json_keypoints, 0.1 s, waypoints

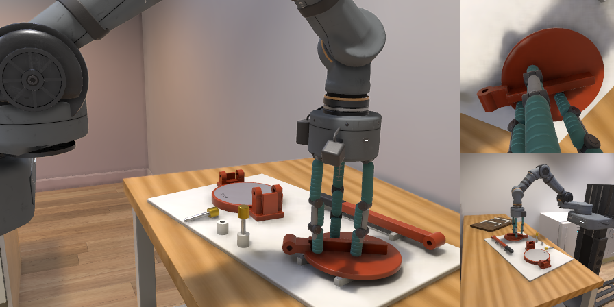R 579 -103 47, -1 0 -100, 100 -2 -1, 50. Base. Camera 183 -650 353, 36 90 -25, 93 -37 0
{"arm": {"points": [579.7, -102.5, 166.5, 543.7, -102.0, 46.8, 613.4, -103.1, 46.2]}, "base": [0.0, 0.0, 0.000]}

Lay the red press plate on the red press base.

{"arm": {"points": [579.3, -102.5, 164.6, 543.6, -101.9, 44.8, 613.3, -103.1, 44.4]}, "base": [-0.1, 0.0, 0.000]}
